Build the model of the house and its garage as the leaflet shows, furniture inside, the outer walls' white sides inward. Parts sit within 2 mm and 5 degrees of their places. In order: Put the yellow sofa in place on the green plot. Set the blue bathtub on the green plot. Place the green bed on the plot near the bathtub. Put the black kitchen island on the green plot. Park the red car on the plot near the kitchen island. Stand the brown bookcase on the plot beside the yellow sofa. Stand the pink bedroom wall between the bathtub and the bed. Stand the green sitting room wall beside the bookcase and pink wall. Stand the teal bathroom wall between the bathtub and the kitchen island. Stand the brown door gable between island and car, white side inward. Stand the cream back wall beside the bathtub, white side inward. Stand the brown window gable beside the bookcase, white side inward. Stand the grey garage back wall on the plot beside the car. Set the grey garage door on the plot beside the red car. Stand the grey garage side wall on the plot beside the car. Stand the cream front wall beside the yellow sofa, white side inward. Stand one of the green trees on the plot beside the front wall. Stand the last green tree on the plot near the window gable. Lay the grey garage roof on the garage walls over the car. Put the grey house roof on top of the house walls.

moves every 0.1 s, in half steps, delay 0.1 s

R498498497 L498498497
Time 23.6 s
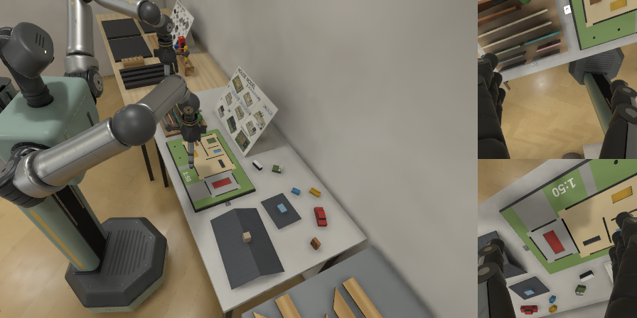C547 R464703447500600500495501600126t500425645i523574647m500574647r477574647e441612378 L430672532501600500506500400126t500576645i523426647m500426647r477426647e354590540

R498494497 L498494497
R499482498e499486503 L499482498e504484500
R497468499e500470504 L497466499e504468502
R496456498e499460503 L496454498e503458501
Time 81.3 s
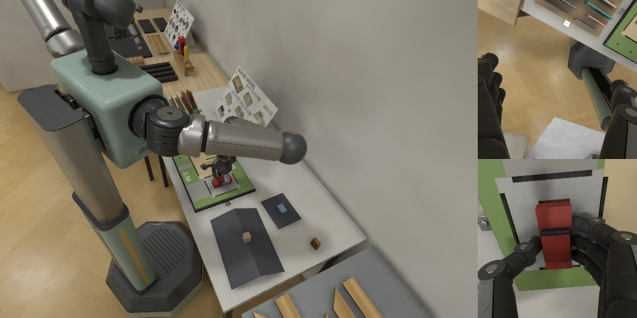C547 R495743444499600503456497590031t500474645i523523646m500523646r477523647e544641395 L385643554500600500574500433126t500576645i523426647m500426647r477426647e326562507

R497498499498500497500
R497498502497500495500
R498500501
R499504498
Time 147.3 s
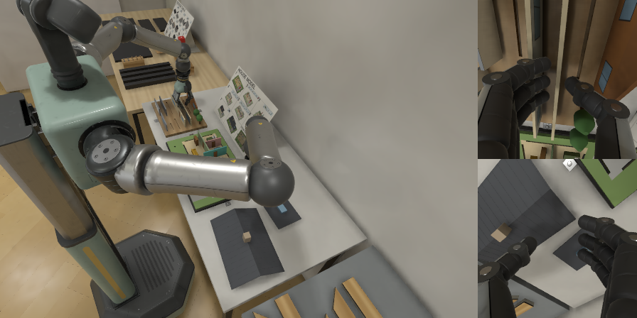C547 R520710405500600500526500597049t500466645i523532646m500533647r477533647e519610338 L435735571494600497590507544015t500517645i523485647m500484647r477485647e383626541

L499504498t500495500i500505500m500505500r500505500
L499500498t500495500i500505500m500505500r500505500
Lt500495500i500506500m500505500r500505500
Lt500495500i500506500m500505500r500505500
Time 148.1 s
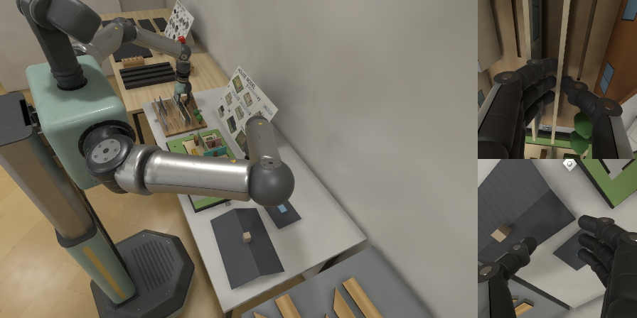C547 R520710405500600500526500597049t500466645i523532646m500533647r477533647e519610338 L435735571493600497589507544001t500511645i523492647m500492647r477492647e384626541

L503424493500494500500i500510495
L509410485500484500500i500511495m500511495r500510495
L523412469498464501500r500511495
L537426453498444501500e514468496
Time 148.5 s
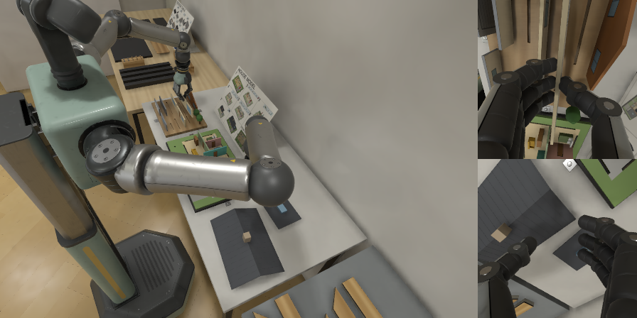C547 R520710405500600500526500597049t500466645i523532646m500533647r477533647e519610338 L436719569494600496585507552000t500510644i523493647m500493646r477493646e380620541

L545446444498436501500e520468494
L547460442500432500500e526472493
L545472444500430500500e525484494
L545478444500432500500e529490494
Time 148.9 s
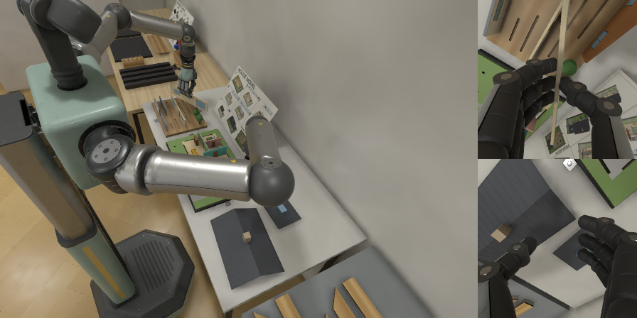C547 R520711405500600500526500597049t500466645i523532646m500533647r477533647e519610338 L446708557497600493550508586000t500510645i523493647m500493646r477493646e382613540

L542484443498432501500e531488493
L543486445498432501500e525492494
L545488444500432500500e523500495
L547490442499430498500
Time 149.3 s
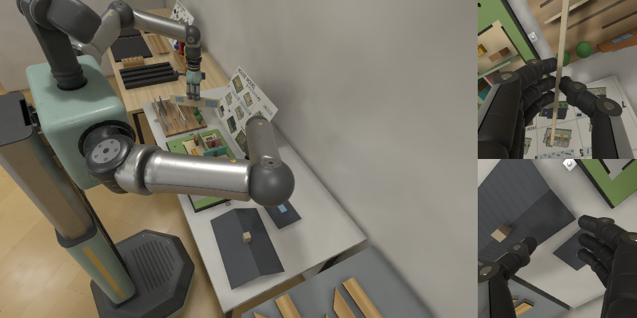C547 R520710405500600500526500597049t500466645i523532646m500533647r477533647e519610338 L457705545500600491501509600000t500510645i523493647m500493646r477493646e387611539

L545492444499430498500
L542496443500430500500e534496490
L545498444500432500500e538490488
L544498446499432498500
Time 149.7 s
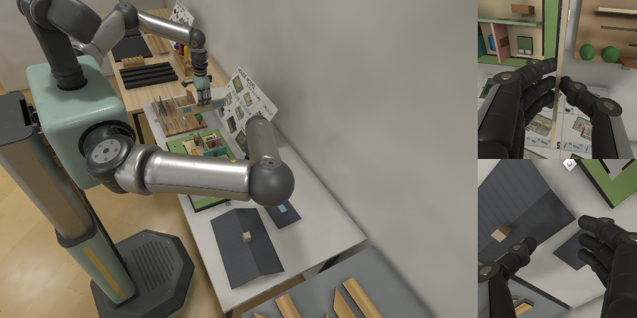C547 R520710405500600500526500597049t500466645i523532646m500533647r477533647e519610338 L467704533505600493451509587000t500510645i523493647m500493646r477493646e392611538

L543500445499432498500
L543502445502432499500
L543502445502430499500e553500479
L543504445500430500500e557492474
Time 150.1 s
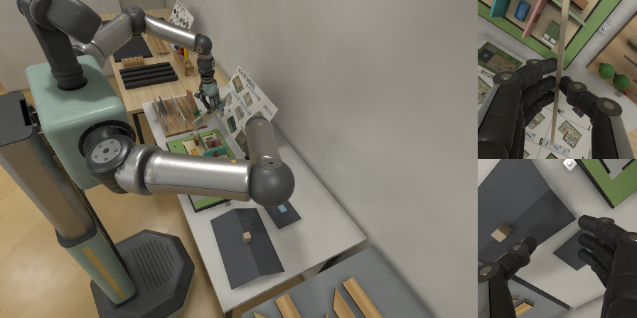C547 R520710405500600500526500597049t500466645i523532646m500533647r477533647e519610338 L478704521509600496414509551000t500510645i523493647m500493646r477493646e400613536

L544504446501432497500e557500471
L541506446502432499500e557512471
L541508446500432500500e564502462
L543510447499432498500e565498457
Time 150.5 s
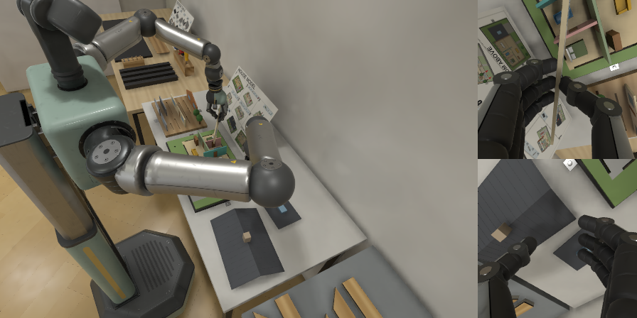C547 R521710405500600500526500597049t500466645i523532646m500533647r477533647e519610338 L488706510509600502400509501000t500510645i523493647m500493646r477493646e412613530

L537512453502440499500
L529516460502450499500
L516526473502466499500
L506540487499484498500
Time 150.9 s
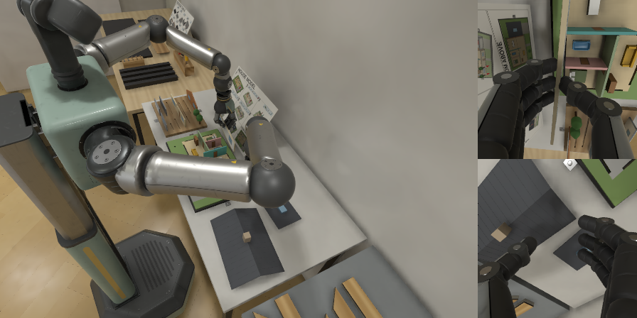C547 R521711405500600500526500597049t500466645i523532646m500533647r477533647e519610338 L495709501508600505407510463000t500510645i523493647m500493646r477493646e425615522

L498566497499494498500
L497588499
L497580499
L497558502
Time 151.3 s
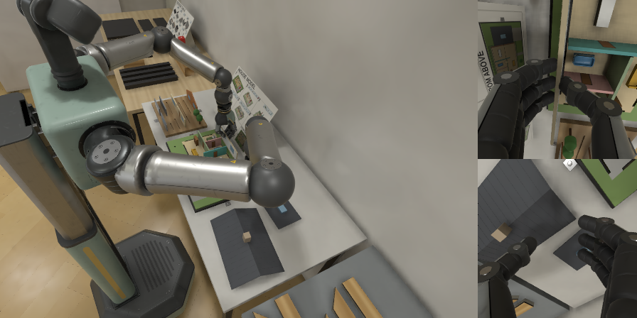C547 R520710405500600500526500597049t500466645i523532646m500533647r477533647e519610338 L497726499508600506411510456000t500510645i523493647m500493646r477493646e428624520

L496530500
L497510499
L497500499
hold
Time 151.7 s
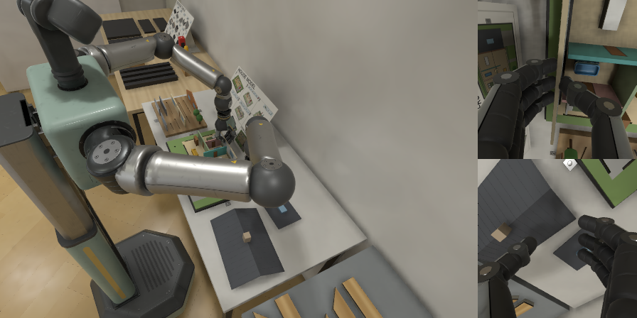C547 R521710405500600500526500597049t500466645i523532646m500533647r477533647e519610338 L497732499508599506411510456000t500510645i523493647m500493646r477493646e429629519

hold
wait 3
L497496502
L495498503
L496498500
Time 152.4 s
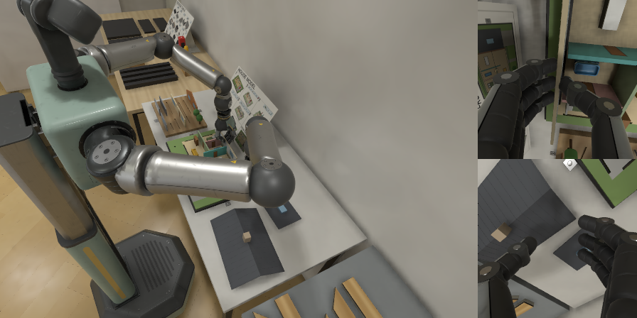C547 R521711405500600500526500597049t500466645i523532646m500533647r477533647e519610338 L497732500508599506411510456000t500510645i523493647m500493646r477493646e428629519

hold
hold
hold
L497498495499500503500
L496496490499500506500
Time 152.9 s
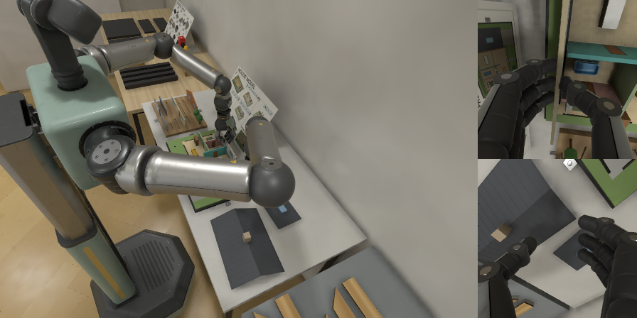C547 R521711405500600500526500597049t500466645i523532646m500533647r477533647e519610338 L496732500508600506411510456000t500510645i523493647m500493646r477493646e428629519

L496498490499500506500
hold
L497502499
L496506500i500512495r500510496
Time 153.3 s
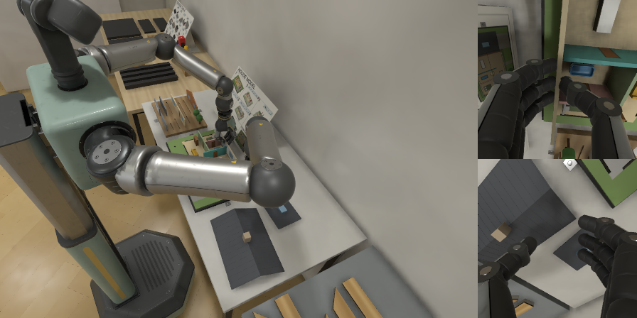C547 R521711405500600500526500597049t500466645i523532646m500533647r477533647e519610338 L496732498505600505410507456000t500510645i523493647m500493646r477493646e430629517

L496510500
L497508499
L500502496
hold
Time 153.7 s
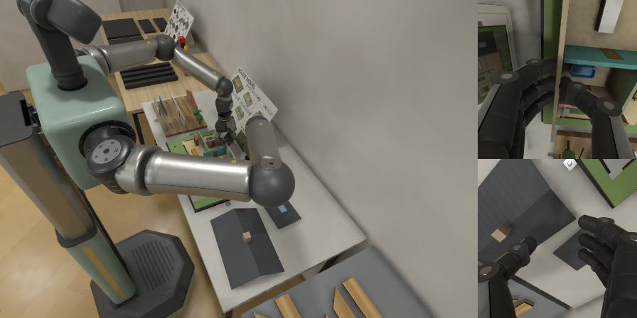C547 R520710405500600500526500597049t500466645i523532646m500533647r477533647e519610338 L496734498505600505410507456000t500510644i523493647m500493646r477492647e430630517

L499500494497500499500
L500504496
L498506497497500499500
L496508498497500499500
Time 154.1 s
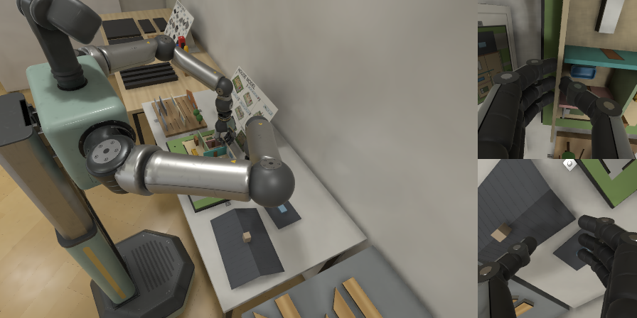C547 R520710405500600500526500597049t500466645i523532646m500533647r477533647e519610338 L496734499505600504411507456000t500510644i523493647m500493646r477492647e430631518

hold
L497498499500500500500
hold
hold
hold
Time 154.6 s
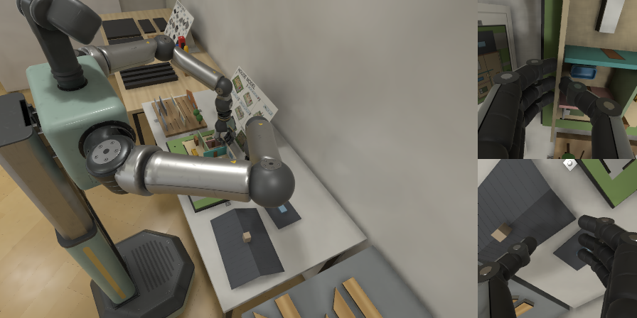C547 R521711405500600500526500597049t500466645i523532646m500533647r477533647e519610338 L496734499506600503411507455000t500510644i523493647m500493646r477492647e429631518

hold
hold
hold
L499496494504500500500t500481490i500512494m500510496r500511495
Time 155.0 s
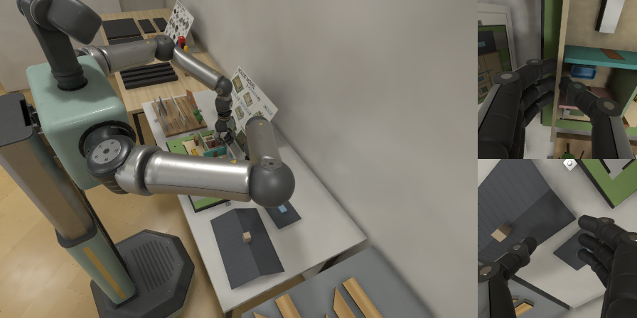C547 R520710405500600500526500597049t500466645i523532646m500533647r477533647e519610338 L496734499506600503411507455000t500510644i523493647m500493646r477492647e429631518

L497492492509500499500
L499494494509500499500
hold
L499502498500500500500
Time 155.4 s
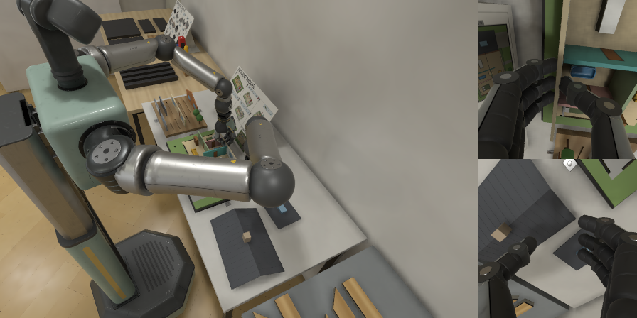C547 R520710405500600500526500597049t500466645i523532646m500533647r477533647e519610338 L496733498506599508411509455000t500510644i523493646m500493646r477492647e430630517

L497504499497502499500
L497504499
L497506499499500498500
L497506499499500498500
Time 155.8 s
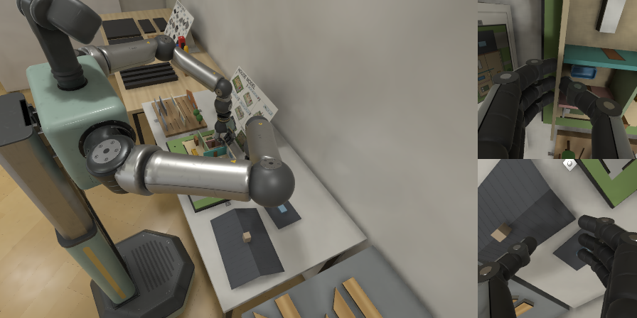C547 R520710405500600500526500597049t500466645i523532646m500533647r477533647e519610338 L496734499507600507411509456000t500510644i523493646m500493646r477492647e430631518

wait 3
Lt500489495i500506497m500506497r500507497
Lt500499500i500501500m500501500r500501500
L498502497t500501500i500499500m500499500r500499500
hold
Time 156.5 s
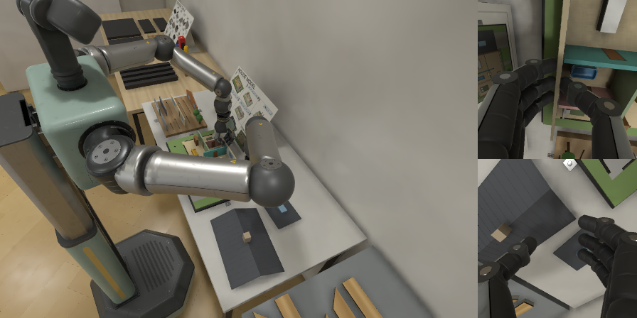C547 R520710405500600500526500597049t500466645i523532646m500533647r477533647e519610338 L496734499507600506411509456000t500510645i523492646m500492646r477492647e429631518

Lt500500499i500499500m500499500r500499500
Lt500501500i500499500m500499500r500499500
L497494502t500504500i500496500m500495500r500495500
L497490502t500509500i500491500m500491500r500491500
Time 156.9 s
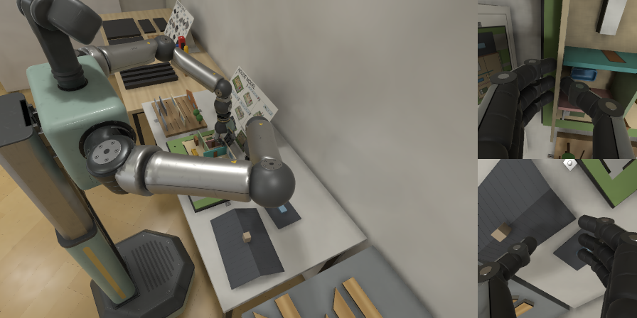C547 R521711405500600500526500597049t500466645i523532646m500533647r477533647e519610338 L496735498507600506411509456004t500512645i523490647m500490647r477490647e429631518

L497478502t500512500i500489500m500489500r500489500
L493468507t500508500
L482468528
L469474552
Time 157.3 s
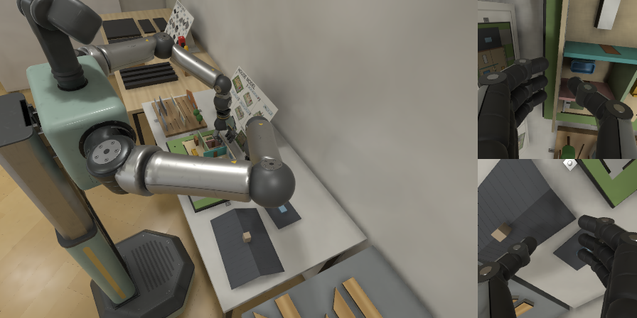C547 R521711405500600500526500597049t500466645i523532646m500533647r477533647e519610338 L495730499507600507411509456024t500522645i523480646m500480647r477480647e428629519

L454478576t500501500i500499500e448480542
L444478594497500499500e436476549
L439480602
L438480605
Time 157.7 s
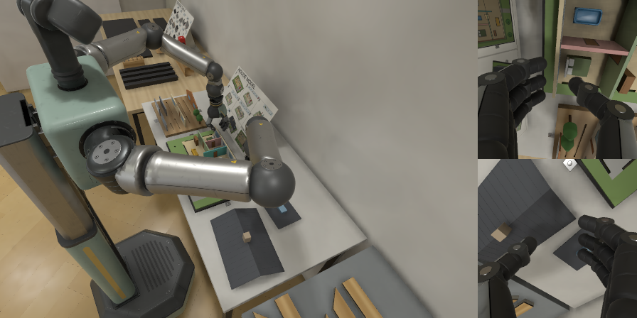C547 R521710405500600500526500597049t500466645i523532646m500533647r477533647e519610338 L485725517508600506411509456026t500523645i523479647m500479647r477479647e417624528

L441484601
L442484603
L440484604500500500500e441484523
L439484602
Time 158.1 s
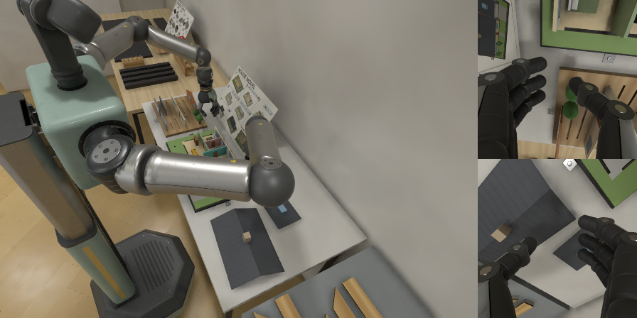C547 R520710405500600500526500597049t500466645i523532646m500533647r477533647e519610338 L472722540508600505411509456026t500523645i523479647m500479647r477479647e400622537

L442486603
L442488603500500500500
L441488601
L440490604500500500500e479498504
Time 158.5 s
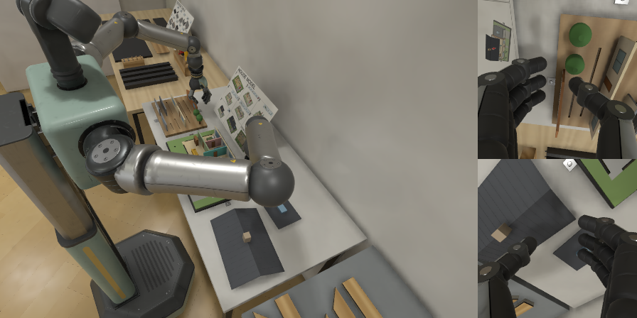C547 R520710405500600500526500597049t500466645i523532646m500533647r477533647e519610338 L459719563508600505411509456026t500523645i523479647m500479647r477479647e388620540

L444492599e491496501
L449494588e502502499
L460500568500500500500e509508499
L472504546
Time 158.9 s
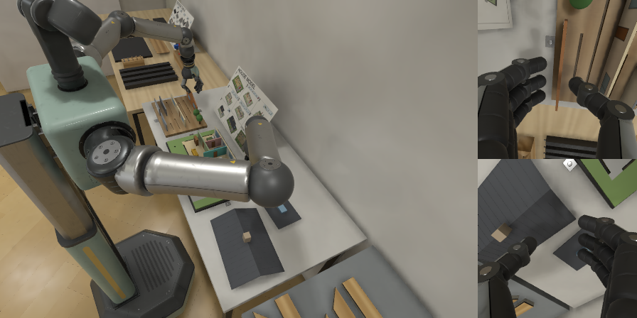C547 R520710405500600500526500597049t500466645i523532646m500533647r477533647e519611337 L447718584508600504411509456026t500523645i523479647m500479647r477479647e384620541

L485508521
hold
L500500496
hold
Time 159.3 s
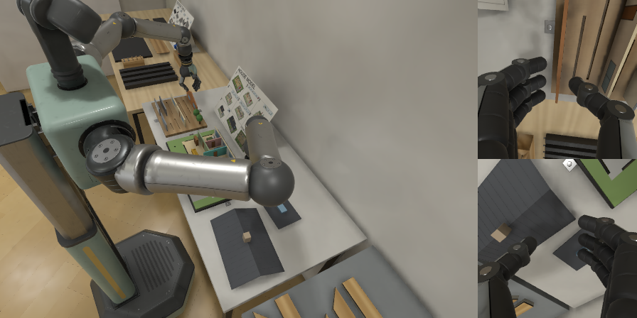C547 R520710405500600500526500597049t500466645i523532646m500533647r477533647e519610338 L444719588508600504411509456026t500523645i523479647m500479647r477479647e384621541

hold
hold
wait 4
L500508496t500497500i500503500m500504500r500505500
L500520496500502500500t500495500i500505500m500505500r500506500
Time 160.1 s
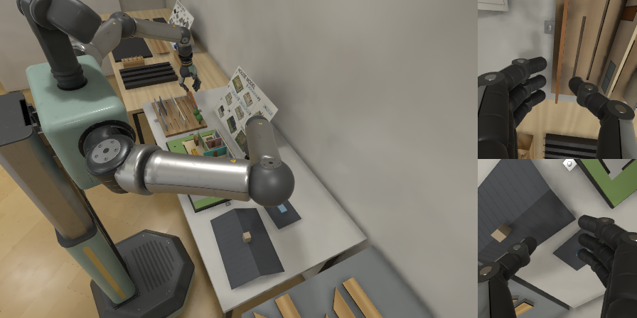C547 R520710405500600500526500597049t500466645i523532646m500533647r477533647e519610338 L444719588508600504411509456026t500523645i523479647m500479647r477479647e384621541

L499526498m500505500r500506500
L499528498t500495500i500505500m500506500r500506500
L501522497500500500500t500495500i500505500m500506500r500506500
L498516497t500495500i500505500m500506500r500506500
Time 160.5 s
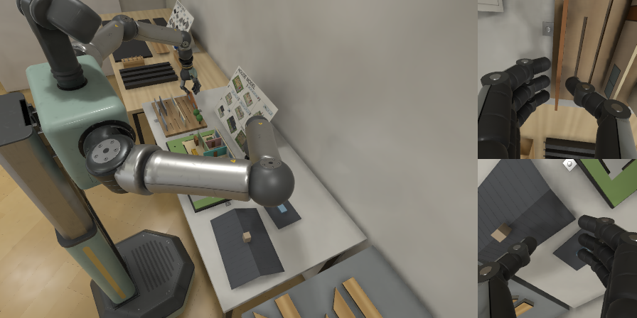C547 R520710405500600500526500597049t500466645i523532646m500533647r477533647e519610338 L445725588508600504410509457017t500518645i523484647m500484647r477485647e386624540

Lt500495500i500505500m500506500r500506500
Lt500495500i500505500m500506500r500506500
Lt500495500i500505500m500506500r500506499
Lt500495500i500505500m500505500
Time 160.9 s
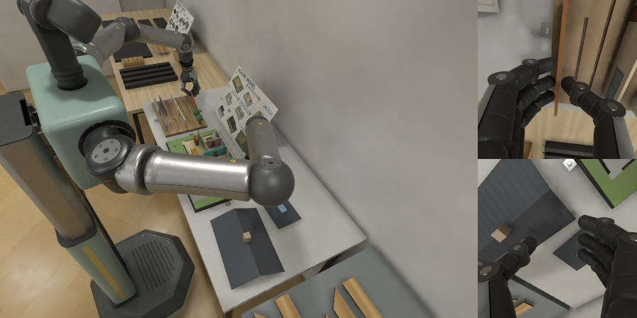C547 R520710405500600500526500597049t500466645i523532646m500533647r477533647e519610338 L444727588508600504410509457006t500514645i523489647m500490647r477491647e387626540

Lt500500499i500505500m500501499r500502499
L499494498t500492496i500503498m500505497r500506497
L499476498t500484492i500506497m500509496r500510496
L498454497t500478489i500508495m500511495r500512495
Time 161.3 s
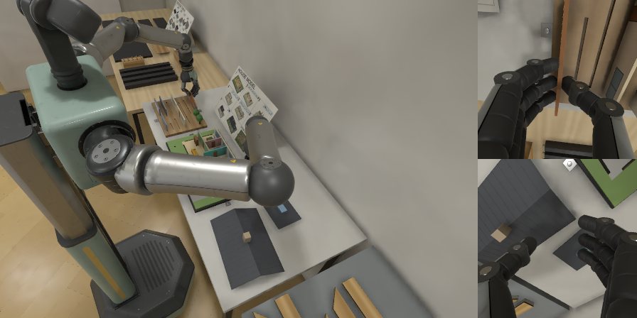C547 R520710405500600500526500597049t500466645i523532646m500533647r477533647e519610338 L444727588508600504410509457002t500513645i523493647m500493647r477493647e387625540

L498428497
L500412493500502500500i500510495m500511495
L504414472500516500500e492452498
L508428448501532502500
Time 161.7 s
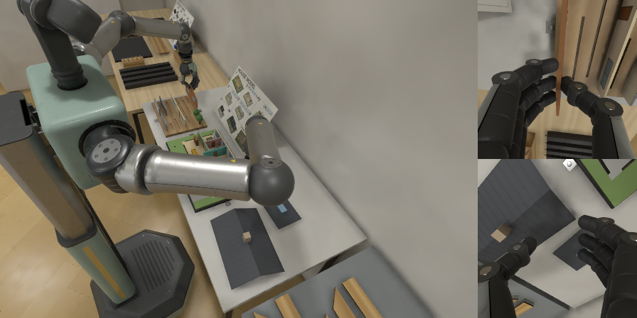C547 R520710405500600500526500597049t500466645i523532646m500533647r477533647e519610338 L445716588508600504410509457000t500511645i523493646m500494647r477494647e383619541

L515446422501548502500
L519464406500560500500
L520480400502564499500
L519490398502566499500
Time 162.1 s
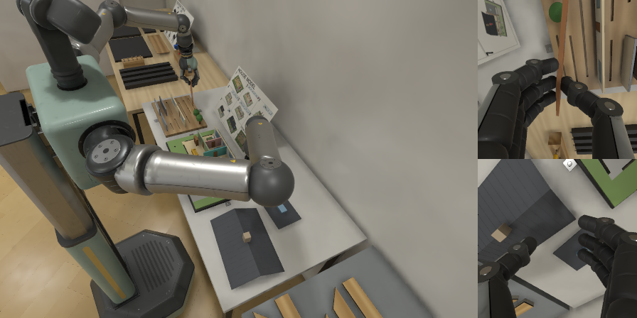C547 R520710405500600500526500597049t500466645i523532646m500533647r477533647e519610338 L447702575509600502402509484000t500511645i523493646m500494647r477494647e377611541

L521500397500566500500e508488497
L523506398500566500500e521488496
L522514396500566500500e528494496
L521520397499566498500e535498495
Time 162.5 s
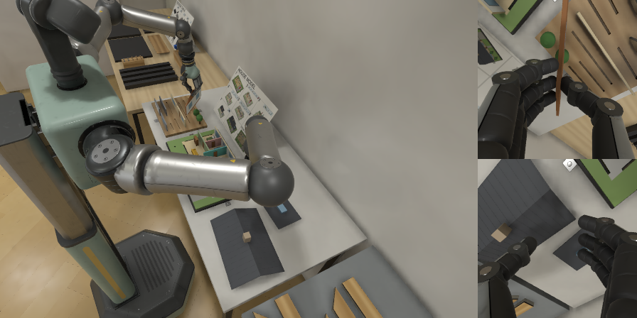C547 R520710405500600500526500597049t500466645i523532646m500533647r477533647e519610338 L453701550509600499409509540000t500511645i523493646m500494647r477494647e377608540

L521530397499566498500
L520540400499564498500
L518556416499554498500
L514568432499542498500
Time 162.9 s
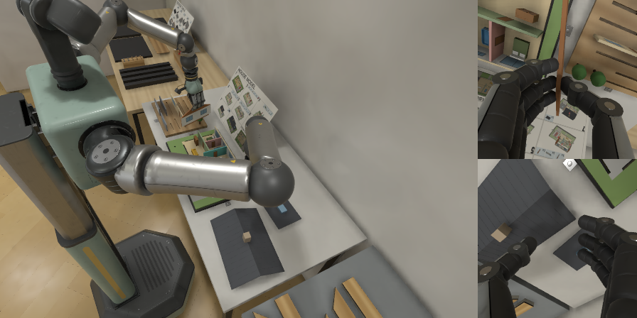C547 R520710405500600500526500597049t500466645i523532646m500533647r477533647e519610338 L458708528508600495439509579000t500511645i523493646m500494647r477494647e384609539

L506564461500524500500
L500550486500508500500
L498528497e511510498
L496510500
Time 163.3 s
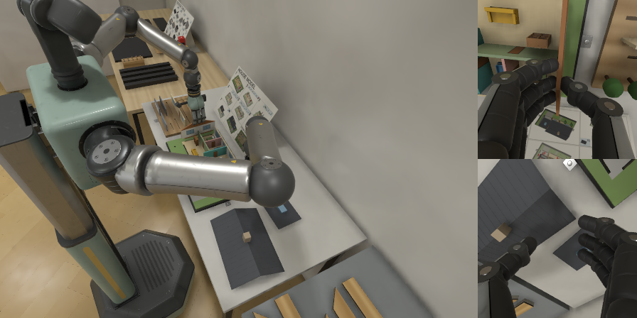C547 R521711405500600500526500597049t500466645i523532646m500533647r477533647e519610338 L461722519507600493457509590000t500511644i523493646m500494647r477494647e392615539

hold
hold
hold
hold
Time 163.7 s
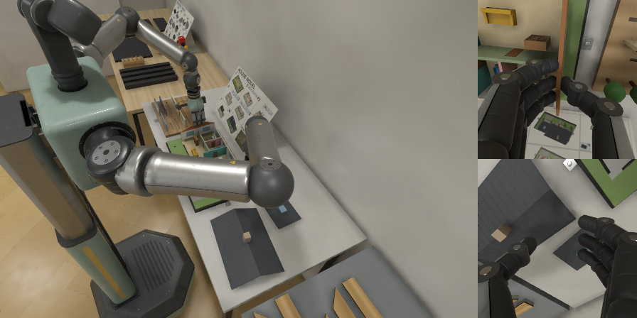C547 R520710405500600500526500597049t500466645i523532646m500533647r477533647e519611337 L460723519507599493457509590000t500511644i523493646m500494647r477494647e392615538

hold
hold
hold
L498498501
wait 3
L500498496499502498500
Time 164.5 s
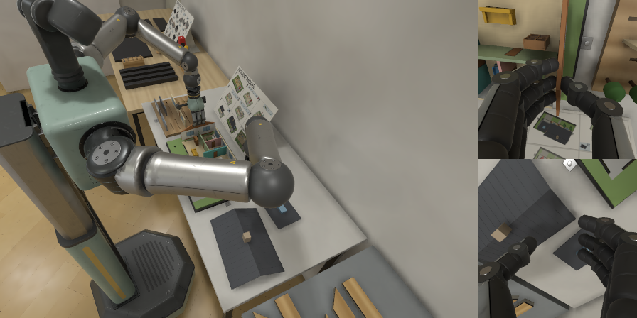C547 R520710405500600500526500597049t500466645i523532646m500533647r477533647e519611337 L461723519507599493456509590000t500511644i523493646m500494647r477494647e392615538

L499498491499504498500
L500498488501506497500
hold
L498500497
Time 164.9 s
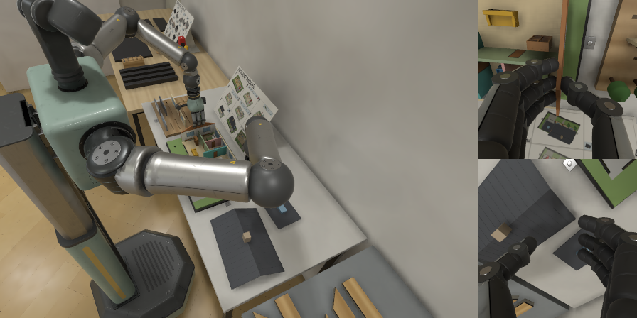C547 R520710405500600500526500597049t500466645i523532646m500533647r477533647e519611337 L461723518508599493459510591000t500511644i523493646m500494647r477494647e392615539

L499504498
L499508498
L499510498
L494506499
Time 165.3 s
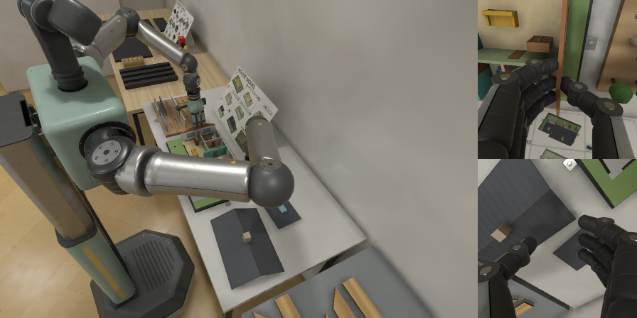C547 R520710405500600500526500597049t500466645i523532646m500533647r477533647e519611337 L461725518509599493460510591000t500511645i523493646m500494647r477494647e392616539

L491500496
hold
L499500498499500503500
L503504501498500504500
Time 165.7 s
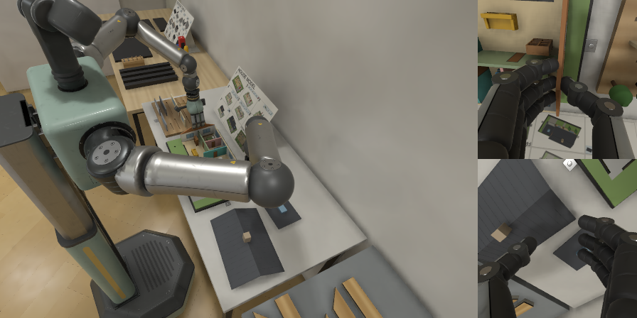C547 R520710405500600500526500597049t500466645i523532646m500533647r477533647e519611337 L460725517509599493460510591000t500511645i523493646m500494647r477494647e392616539

L504506502498500504500
L503504501
hold
hold
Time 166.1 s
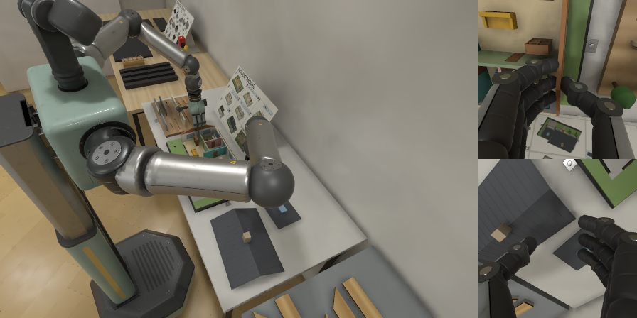C547 R521710405500600500526500597049t500466645i523532646m500533647r477533647e519611337 L461727518506599492459510591000t500511644i523493646m500494647r477494647e394617538

Lt500484492i500508497m500509496r500509496
Lt500494498i500503499m500504499r500504499
Lt500501500i500499500m500499500r500499500
hold
L498498501t500501500i500499500
Lm500499500r500499500
L499494498t500502500i500497500m500497500r500497500
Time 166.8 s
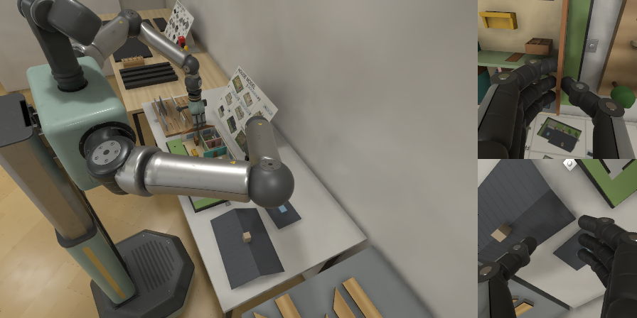C547 R520710405500600500526500597049t500466645i523532646m500533647r477533647e519611337 L461727518506599492459510591003t500513645i523491646m500492647r477493647e394617538

L499490498t500507500i500494500m500491500r500492500
L497474499t500511499i500490500m500489499r500488499
L490462504500494500500i500490500m500489499r500488499
L472462520500478500500t500506500m500493500r500492500
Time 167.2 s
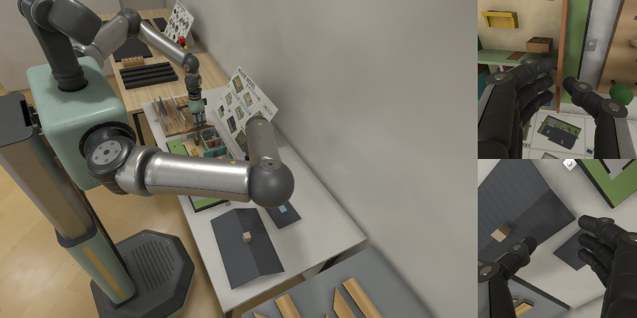C547 R520711405500600500526500597049t500466645i523532646m500533647r477533647e519611337 L461724518506599492459510591015t500518645i523486646m500485647r477487647e394616538

L455472538500458500500t500502500r500496500e448492511
L437486554499444503500e433498514
L427496565499434503500e420508512
L425504566500432500500e415514508
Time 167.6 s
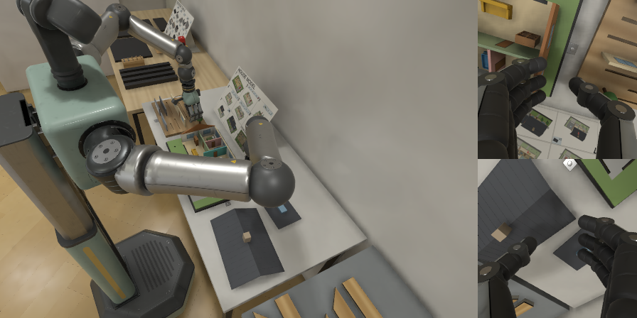C547 R520710405500600500526500597049t500466645i523532646m500533647r477533647e519610338 L454718524508599493440510579026t500523645i523479646m500479647r477479647e381614541

L425506566500430500500
L425510566499432503500
L427516565499434503500
L427518567501432502500e430530494
